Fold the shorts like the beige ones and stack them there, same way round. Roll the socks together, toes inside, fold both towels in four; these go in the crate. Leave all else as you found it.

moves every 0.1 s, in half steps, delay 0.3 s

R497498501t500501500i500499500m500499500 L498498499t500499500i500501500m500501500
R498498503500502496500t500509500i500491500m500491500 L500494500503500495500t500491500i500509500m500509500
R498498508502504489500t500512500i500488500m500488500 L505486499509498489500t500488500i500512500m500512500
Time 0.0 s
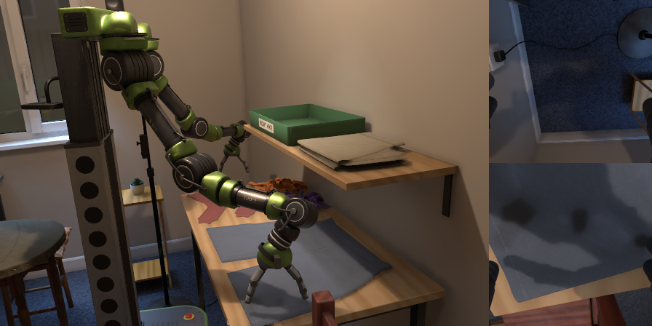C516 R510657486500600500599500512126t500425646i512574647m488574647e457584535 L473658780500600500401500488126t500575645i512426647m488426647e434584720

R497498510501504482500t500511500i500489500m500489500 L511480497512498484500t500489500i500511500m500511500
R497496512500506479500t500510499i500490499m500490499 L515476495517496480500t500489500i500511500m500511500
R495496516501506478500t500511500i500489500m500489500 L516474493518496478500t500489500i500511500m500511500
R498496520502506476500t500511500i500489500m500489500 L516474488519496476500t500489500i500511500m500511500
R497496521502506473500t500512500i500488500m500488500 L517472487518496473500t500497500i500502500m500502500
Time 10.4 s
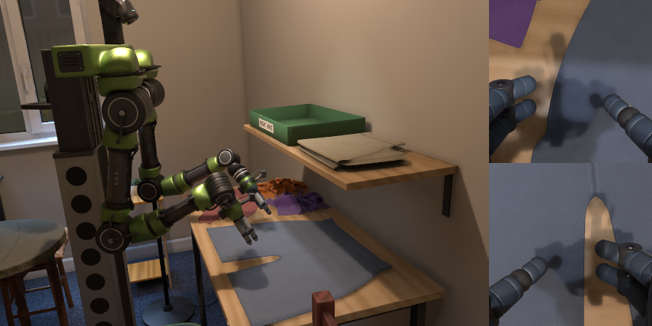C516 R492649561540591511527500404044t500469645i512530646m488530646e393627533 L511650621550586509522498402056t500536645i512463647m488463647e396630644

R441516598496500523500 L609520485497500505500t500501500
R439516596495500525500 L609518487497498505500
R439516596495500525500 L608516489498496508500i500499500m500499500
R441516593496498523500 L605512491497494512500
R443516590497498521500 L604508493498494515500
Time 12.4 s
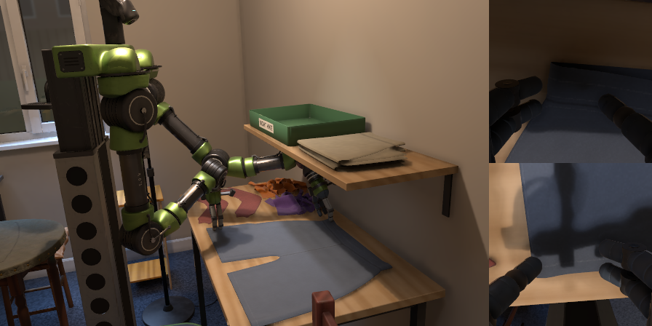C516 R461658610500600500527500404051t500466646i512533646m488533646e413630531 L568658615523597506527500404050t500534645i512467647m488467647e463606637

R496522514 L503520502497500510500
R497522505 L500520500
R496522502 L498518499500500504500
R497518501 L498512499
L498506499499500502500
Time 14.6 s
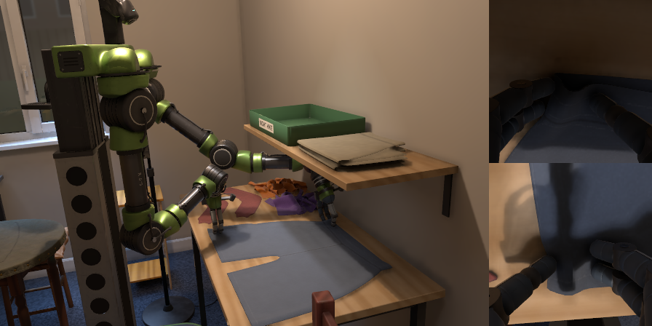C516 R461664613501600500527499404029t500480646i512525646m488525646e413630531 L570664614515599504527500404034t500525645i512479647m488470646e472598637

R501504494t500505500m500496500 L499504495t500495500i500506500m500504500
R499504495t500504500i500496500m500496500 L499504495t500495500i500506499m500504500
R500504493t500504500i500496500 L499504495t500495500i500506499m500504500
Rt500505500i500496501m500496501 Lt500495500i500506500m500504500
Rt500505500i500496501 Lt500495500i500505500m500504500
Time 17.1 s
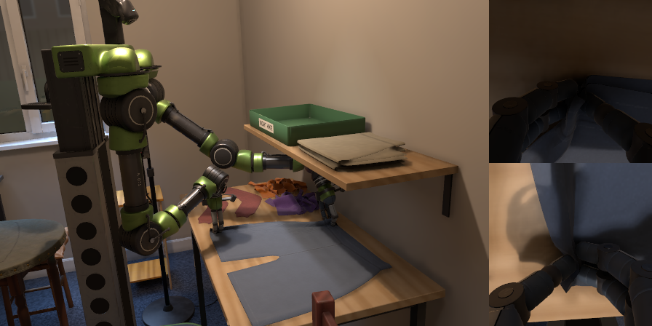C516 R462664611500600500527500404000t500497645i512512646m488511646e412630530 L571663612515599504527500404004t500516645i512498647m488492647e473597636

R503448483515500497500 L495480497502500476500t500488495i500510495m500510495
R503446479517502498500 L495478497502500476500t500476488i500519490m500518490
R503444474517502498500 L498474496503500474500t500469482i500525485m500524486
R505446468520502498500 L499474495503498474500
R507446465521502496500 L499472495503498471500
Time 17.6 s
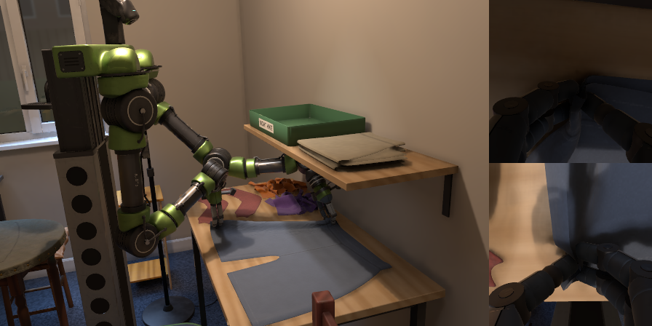C516 R462655609501599510527510404000t500498644i512512646m488511646e410630528 L571661611529596506527497404001t500515645i512499647m488496647e465605636

R509448457523502497500 L498470492504498470500
R513448450524502495500 L497470489505498468500m500522487
R514452441525504496500 L499470486504498470500
R518456434524504495500 L500470484504498470500
R518460429524504495500 L502470485503498471500
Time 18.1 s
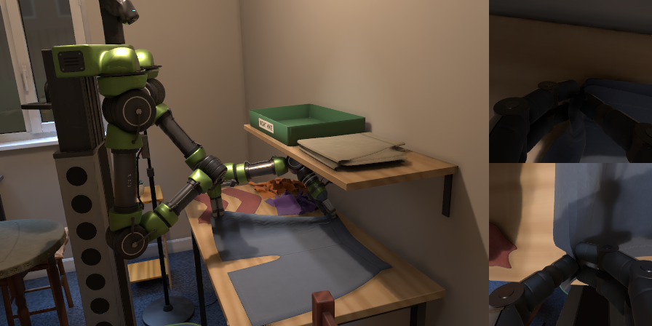C516 R464643601503597526526524406000t500498644i512512646m488511646e404629525 L571655610547588508527494404000t500514645i512499647m488497646e455613636

R518464429522504494500 L501470482503498474500
R517468431519504495500 L500472484502498476500
R517472436516502496500 L502472485503498479500
R513480450513502498500 L500480488503500483500
R507488472 L500488493502500489500
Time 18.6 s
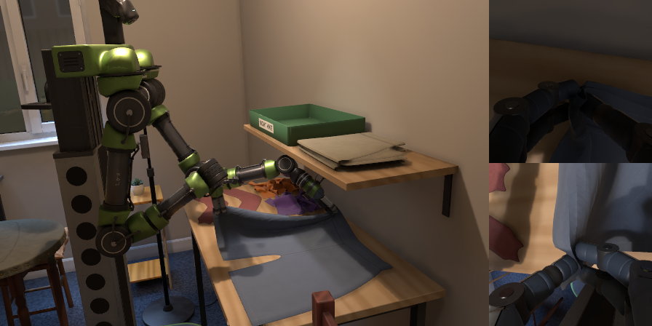C516 R468634587507590543524540412000t500498644i512512646m488511646e393627527 L572649607564576511527491404000t500514645i512499647m488497646e447617634

hold
hold
hold
hold
hold
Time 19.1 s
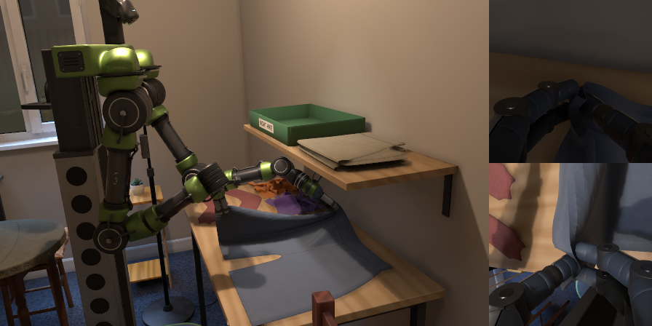C516 R471630580509586549524546415000t500499644i512512646m488511646e392627533 L572646605571569513527490404000t500514645i512499647m488497646e444619634

hold
hold
hold
B500497500
B502489500
B504476500
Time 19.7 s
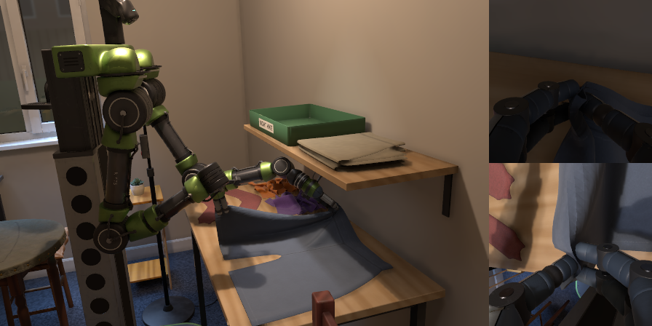C516 R471630580509587549524546414000t500499644i512512646m488511646e392627533 L572646605571569513527490404000t500514645i512499647m488497646e444619634

B505463500
R502500489 B506452500
B508444501
B509439501
B509438500
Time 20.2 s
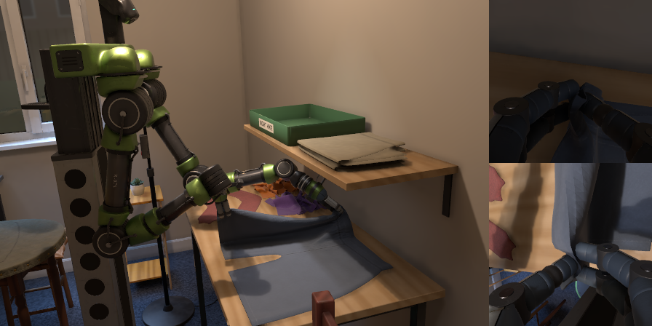C516 R474630569509587549524546414000t500499644i512512646m488511646e394627524 L575646594571569512527490404000t500514645i512499647m488497646e447619625

B509439500
B508444501
B507451501
B506460500
B504471500
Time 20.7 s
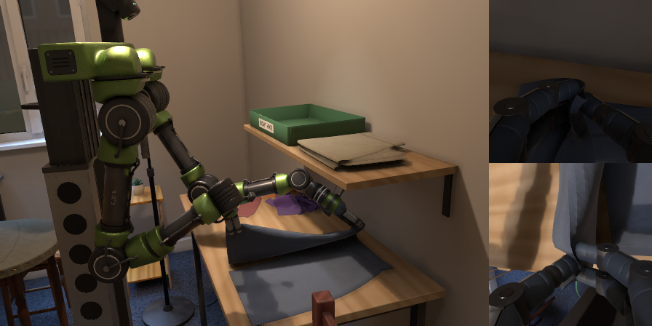C516 R483630537509587549524546415000t500499644i512512646m488511646e403627493 L584646562571569513527490404000t500514645i512499647m488497646e455619594

B502485500
hold
hold
hold
hold
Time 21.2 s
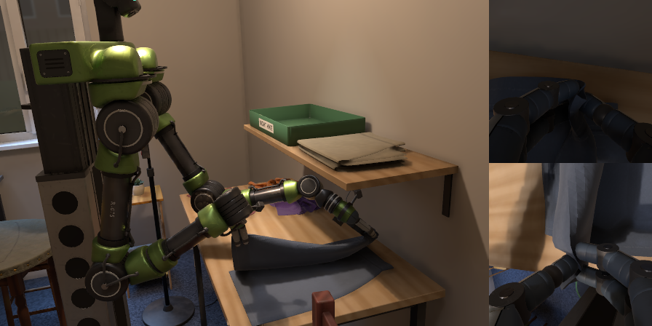C516 R487630521509586550524546415000t500499644i512512646m488511646e408627474 L589646546571569513527490404000t500514645i512499647m488497646e460619576

hold
hold
hold
hold
hold
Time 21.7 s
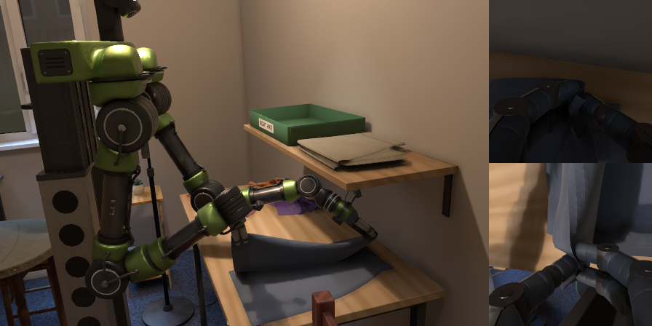C516 R487630522509587549524546415000t500499644i512512646m488511646e408627475 L588646547571569513527490404000t500514645i512499647m488497646e460619576

hold
hold
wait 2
R504504486497504501500 L499500497505500503500
R507508472494506503500 L501504494510500506500
R512514459490508506500 L502506489514500508500
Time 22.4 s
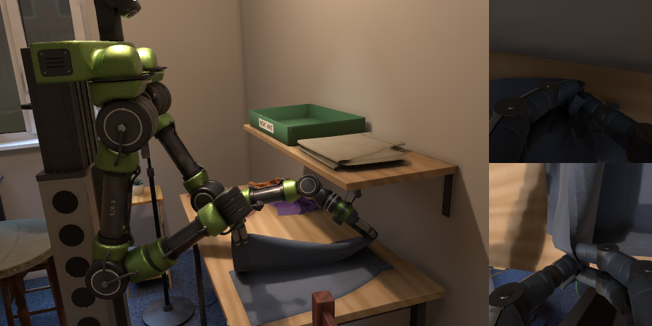C516 R487630522509587549524546415000t500499644i512512646m488511646e408627475 L588646547571569513527490404000t500514645i512499647m488497646e460619576

R514518452487510506500 L502508489517500510500
R516520449485512505500 L502508489519500511500
R515522446484514507500 L502508489522500510500
R516524445483514506500 L503510488523500511500
R517526443482514508500 L503512488524500514500
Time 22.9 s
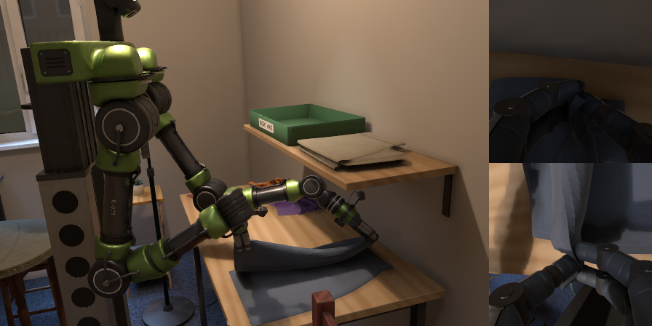C516 R489633515508590544518542411000t500499644i512512646m488511646e410627476 L589647546567572519528500404000t500514645i512499647m488497646e463617574

R516528445482514508500 L503512488524498514500
R517530447482514508500 L503514488524498514500
R515532451483514506500 L503514488524498514500
R514534452484512504500 L502514489524498514500
R513536454485510503500 L502514489522498513500
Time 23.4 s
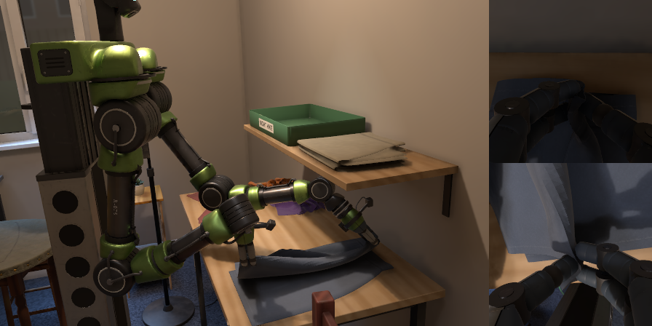C516 R493639502507595532506531405000t500499644i512512646m488511646e412628478 L590650543560573532527519406000t500513644i512500646m488497646e469613569

R512536456488508500500 L502516489521498512500
R511536460489508498500 L502514489519498511500
R509538464489506498500 L501516491518498513500
R509536468489506498500 L501514491516498512500
R507536472490504497500 L501514494516498512500
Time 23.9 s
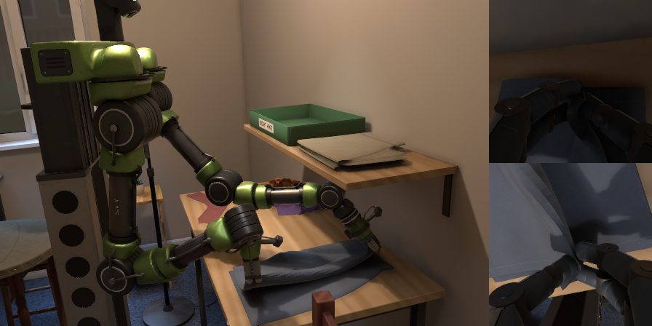C516 R497647492507598521498521402000t500499644i512512646m488511646e414628480 L590654541552572546526538411000t500513644i512500646m488497646e475607563

R505534475492504498500 L501512494516498509500
R503532479492504498500 L500512496514498508500
R504530481494504499500 L499512495512498507500
R504526486494504499500 L498510496509498508500
R501516491 L498504499507498504500
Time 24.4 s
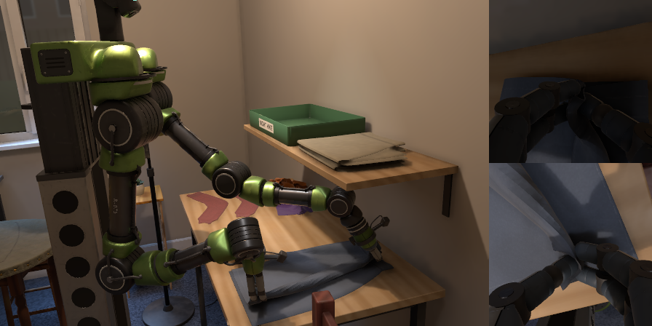C516 R499655485508599514495515401000t500499644i512512646m488511646e413628481 L591657540545570555523551417000t500513644i512500646m488497646e482598558

hold
L497498501502500501500
L497498501
hold
hold
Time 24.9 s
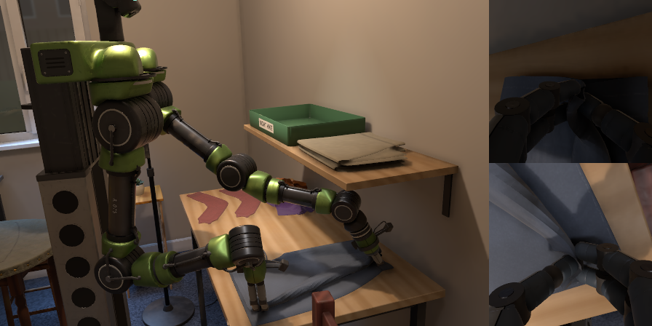C516 R500659482509599511493512401000t500499644i512512646m488511646e413628481 L591659539542568560523556421000t500513644i512500646m488497646e487591554

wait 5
R498500499498500499500t500525482i500480490m500479489 L497498501496500500500t500474486i500521487m500520489
R499500497t500509492i500491495m500491495 L498498499491500499500t500487493i500505494m500505495
R499500497497498498500t500485500i500508500m500508500 L499496497487498499500t500506500i500484500m500485500
R500500496t500474501i500516501m500517501 L500496496485498498500t500516502i500479500m500477501
R500500496496498500500t500472502i500518502m500519501 L500496496482498499500t500519503i500473501m500475501
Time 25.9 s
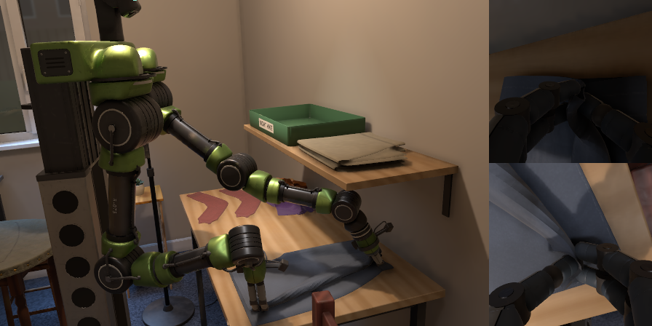C516 R500659482509599511493511401000t500498644i512512646m488511646e412628481 L591659539542569559522556420000t500513644i512500646m488497646e487591554

R501500494496498500500t500482501i500512501m500513501 L500498496482498499500i500481501m500483501
R501500494496498500500t500493500m500505500 L500498496480498498500t500505500i500490500m500493500
R500500493497498498500i500501500 L501498494480498498500i500498500m500499500
R500500493497498498500t500501500 L499498495479498500500t500499500
R500500493495498497500 L500498496479498500500t500499500m500501500
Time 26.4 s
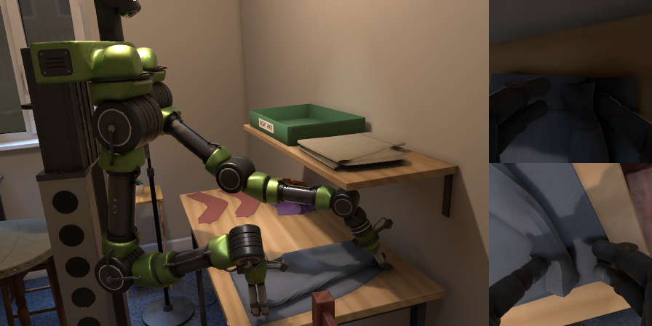C516 R500660481510599508494509401041t500470645i512528646m488528646e413628481 L591659537541575551524546414041t500530646i512473647m488471647e485594556

R501498494 L500498496479498500500
R501498494496498500500 L501496494480498498500
R501500494496496500500 L501496494482498499500
R501500494 L500498496482500499500
R500500496497498498500 L499498497484500500500
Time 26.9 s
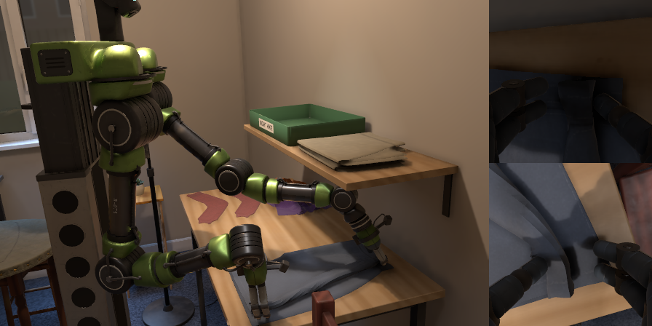C516 R500660479511599506496506400041t500471645i512528646m488528646e413628481 L592659535541582540526532409040t500529646i512472646m488472647e484597560

R499500495 L499498497487500499500
L499498497491498499500
R498498499
L497498501
hold
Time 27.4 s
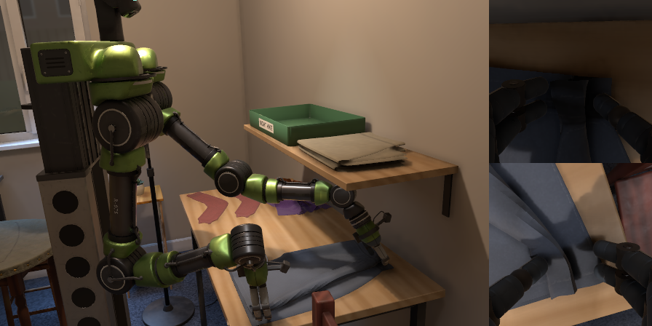C516 R501660478511599504497504400040t500471645i512528646m488528646e414628481 L592659534541586531526521406040t500529646i512472646m488472647e483599562

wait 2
R498500503497498498500 L498498503496500500500
R499500506494498499500 L497498505491500499500
R497500510492498498500 L496498507487500499500
R497498510492498498500 L494498506484500500500
R497498510492496498500 L494500506482500499500
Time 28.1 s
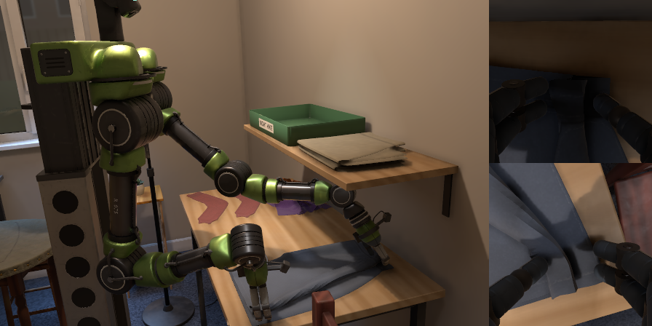C516 R501660477512599503498503400040t500471645i512528646m488528646e414628481 L592659534541586529527519406040t500529646i512472646m488472647e483599562

R498498508492496498500 L496498507482500499500
R499500506490496497500 L496500507481500501500
R497500505490498497500 L497498505479500500500
R498500503490498497500 L497498505478500499500
R498500503489496498500 L496498502478500499500
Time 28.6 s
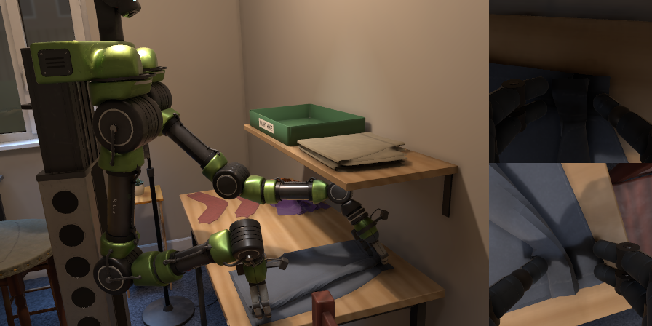C516 R501660479513599498500498400040t500471645i512528646m488528646e412628480 L592659535542589520527508404040t500529646i512472646m488472647e481602566

R499498502489496498500 L496498502479500500500
R500498500488496497500 L500498500482500499500
R501498494488496497500 L501498494487500499500
R503498488489496496500 L504498486489500498500
R503496479490496497500 L503496479491500499500
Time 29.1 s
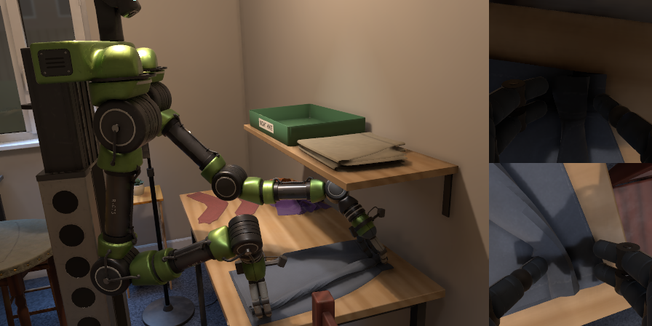C516 R501661480515598490502490401040t500471645i512528646m488528646e411628479 L591659535542591506527493404040t500529646i512472646m488472647e480605570

R506496474489496498500 L505496475491500499500
R505496471489496498500 L505496471491500499500
R505496471489496498500 L506496469491500499500
R505498471489498498500 L505498471
R506498474490498497500 L506496474494500499500
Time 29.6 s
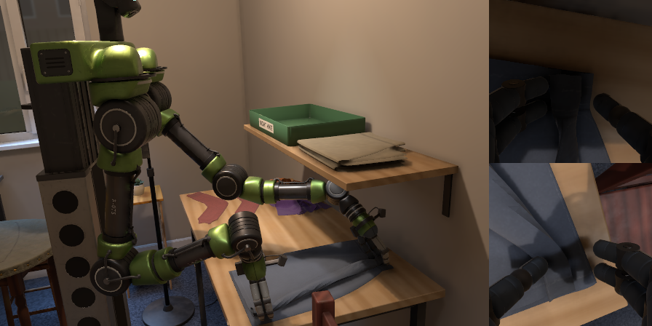C516 R502660476517597483505482402040t500471645i512528646m488528646e411628479 L593659532542591498527485405040t500529646i512472646m488472647e480604570

R505498475 L505496475
R504498477494500499500t500500501 L504498477
R506498478496500500500 L504498477498500499500
R505498480496500500500 L504496477
R505498480 L503496479498502499500
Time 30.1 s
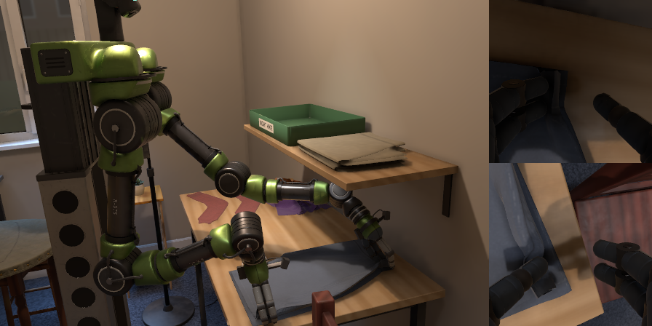C516 R504660470519595477507475403040t500471645i512528646m488528646e412628479 L594659525542590493527480406040t500529646i512472646m488472647e483601568

R504498481497500498500 L505498480
R503498483 L504498481498500499500
R503498483497500498500 L503496483
R502498485 L502498485
R501500487497500501500 L502498485498500499500
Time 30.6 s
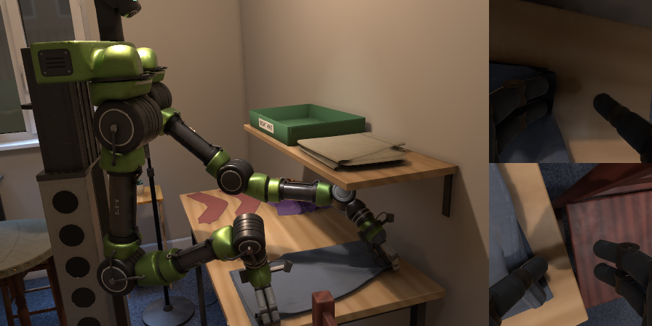C516 R505660465520595474507473404041t500471646i512528646m488528646e415628480 L596659520543590492526479406040t500529646i512472647m488472647e485598565

R501500491497500501500
hold
hold
hold
hold
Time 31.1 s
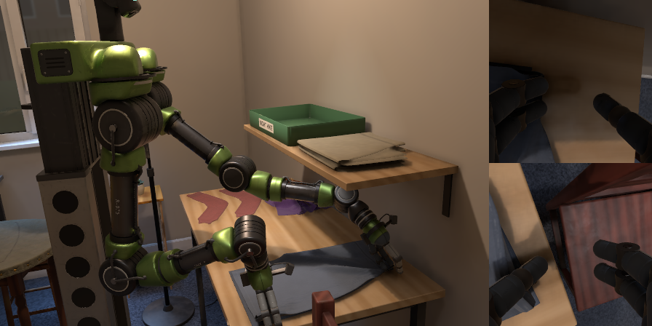C516 R506660462520594473506471405041t500471646i512528646m488528646e416629480 L597659517543590492527478406040t500529646i512472646m488472647e487595563

hold
R501496505500502500500t500492499i500508500m500508500 L497496501505504496500t500508500i500491500m500492500
R505494507500504500500t500485499i500515500m500515500 L497494501509510492500t500515500i500485500m500485500
R507492508501506498500 L497494501513514486500
R507492508501506498500 L497494501514516485500
R506492510500506500500t500497500 L497494501515516486500
R507492511500506500500 L497492501515516486500
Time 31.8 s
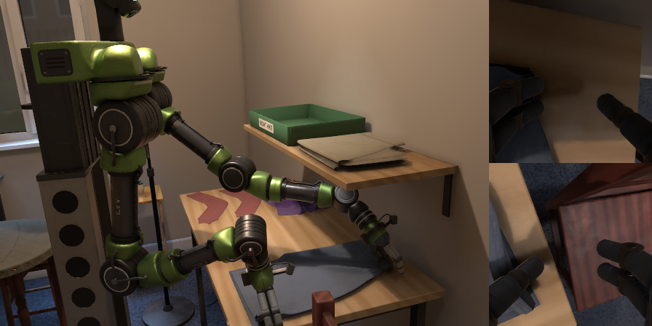C516 R506659462520594472506470405053t500464645i512534647m488534647e416629480 L597658516545589492524480405053t500536646i512466647m488466647e486596563

R507494511500506500500 L499494502516516484500
R507494511502508501500 L499494502516518484500
R507494511502508501500 L499494502516518484500
R509492512501508498500 L500492500517518482500
R510492511501508498500 L500492500517518482500
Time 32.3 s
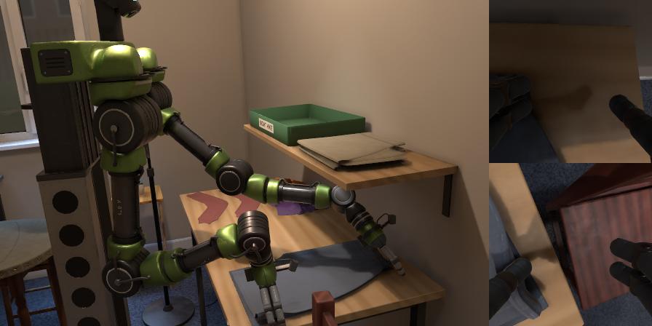C516 R508658464519594471501471404070t500456645i512543646m488543646e418629479 L597657516554584496511489401069t500544646i512458646m488458647e484598563

R510492511501508498500 L500492500519520483500
R509492512502508501500 L499492502519520483500
R509492512502508501500 L499490502520522482500
R509492512503508499500 L499490502518522481500
R509494512501508498500 L499488502521522480500
